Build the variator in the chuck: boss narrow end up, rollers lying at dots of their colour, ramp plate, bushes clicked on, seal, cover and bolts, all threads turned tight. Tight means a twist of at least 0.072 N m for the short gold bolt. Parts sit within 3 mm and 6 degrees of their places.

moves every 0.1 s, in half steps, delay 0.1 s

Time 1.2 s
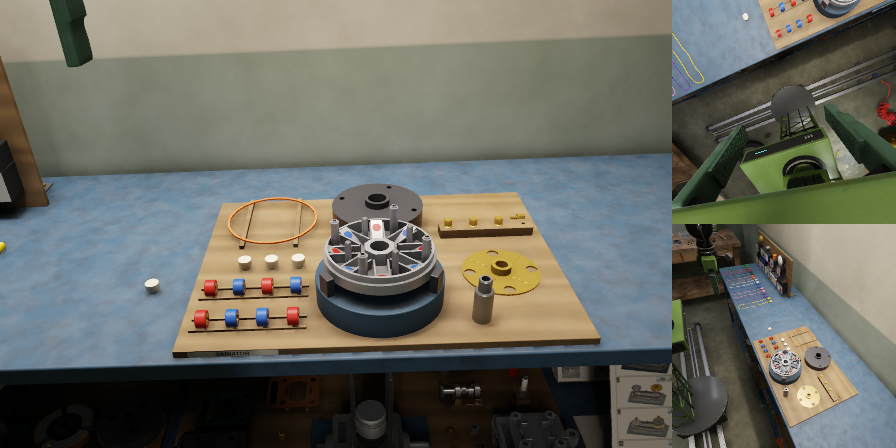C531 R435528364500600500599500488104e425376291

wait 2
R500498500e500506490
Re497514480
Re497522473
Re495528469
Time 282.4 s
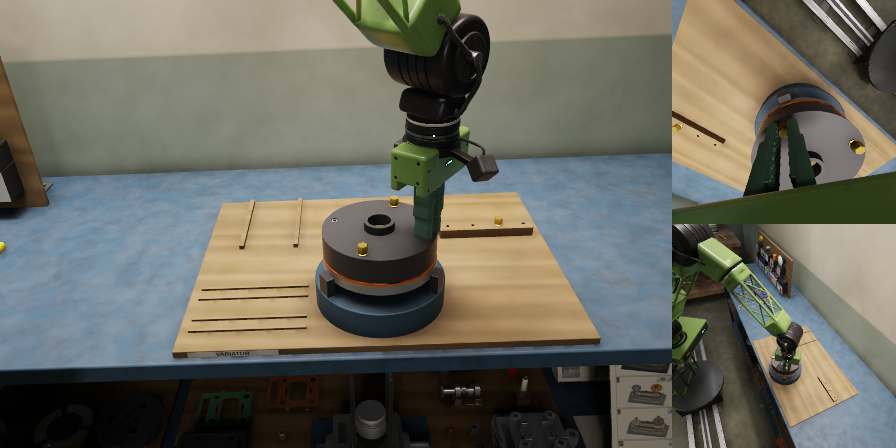C531 R525606415500600500433500426011e460471352

R501500498498556499500
R500500500500534500500
hold
hold
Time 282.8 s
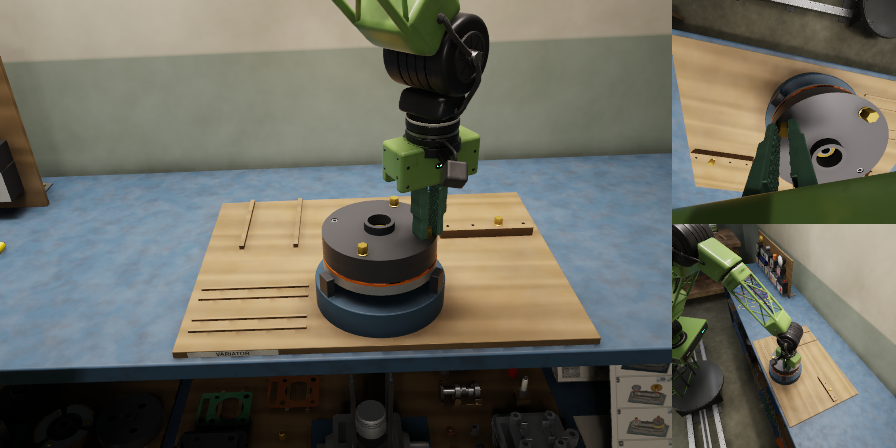C531 R525606415500600500409500458012e460471352

hold
hold
R500500500500500500510
hold
hold
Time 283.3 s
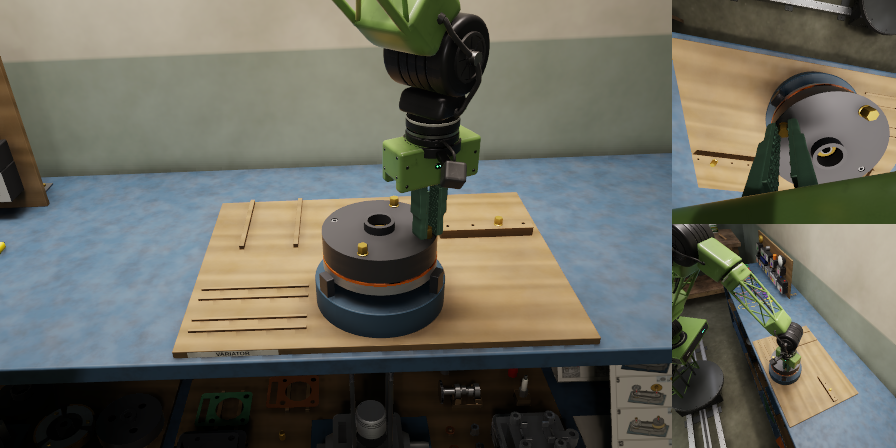C531 R525606415500600500409500459015e460471352

hold
R500492500
R500476500
R505464506500490500500
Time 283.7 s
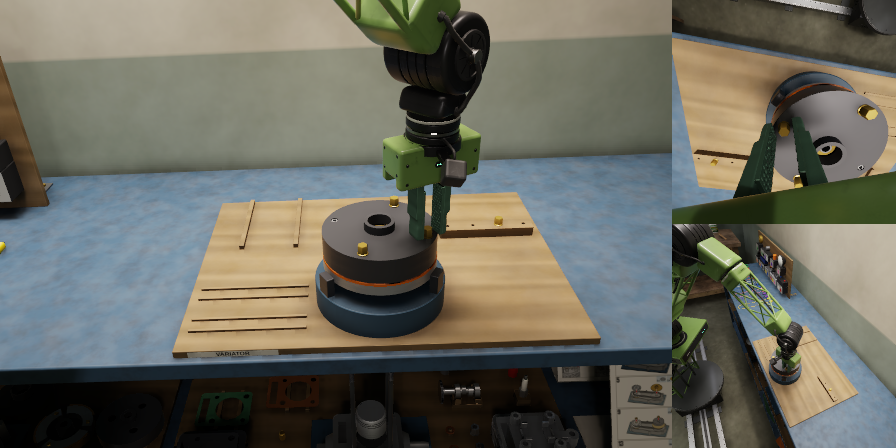C531 R525605415500600500409500459022e460471352

R516462519500472500500
R527472534500454500503
R536486546500440500500
R540502551500434500500
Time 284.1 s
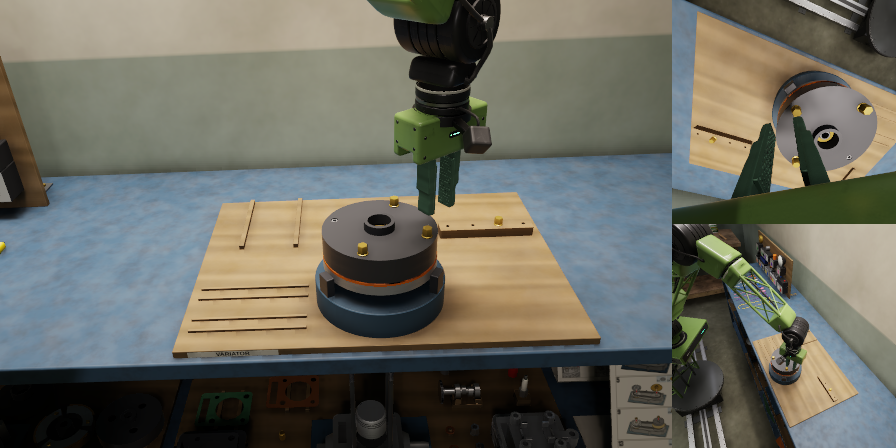C531 R529597420500600500422500438025e459470352

R538510550500432500500
R536510546500432500500
R534512542500432500500
R532516541501432498500
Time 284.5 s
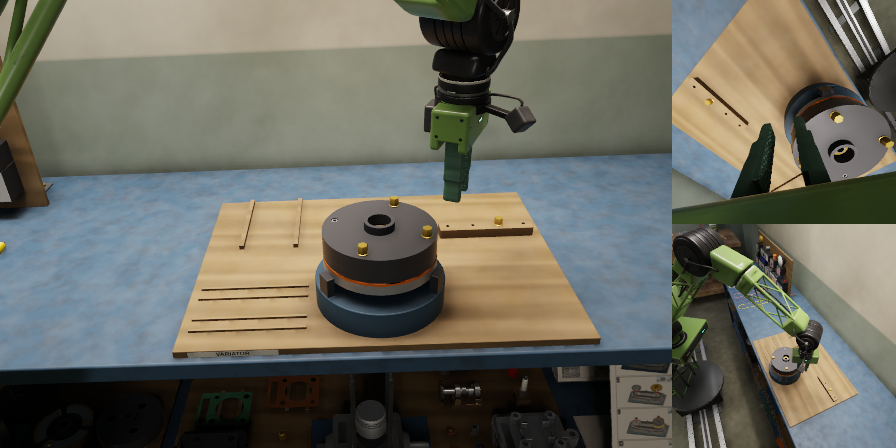C531 R537599430500600499462499408025e465478359

R531516539501430498500
R531516539500430500500
R532518538500432500500
R530518537502432501500
